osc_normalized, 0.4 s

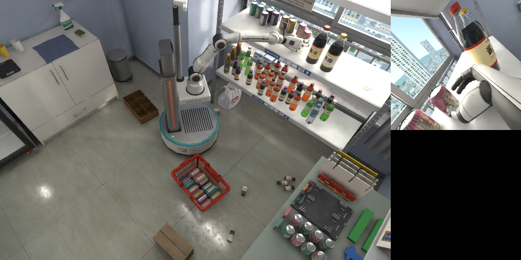R 938 -27 1143, 79 52 -32, 55 -83 0, 44, tips 22 34 176, 34 100 178, 9 99 178, -14 57 94, -30 55 85. Base. Camera -246 -1615 2333, 11 58 -81, 98 -18 1

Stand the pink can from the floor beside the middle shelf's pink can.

[0.014, -0.014, -0.004, -0.011, 0.006, 0.093, 0.35, 0.000, 0.000, 0.000, 0.000, 0.000, 0.000, 0.000, 0.000, 0.000, 0.000, 0.000, 0.000, 0.000, 0.000, 0.000, 0.000, 0.000, 0.000]
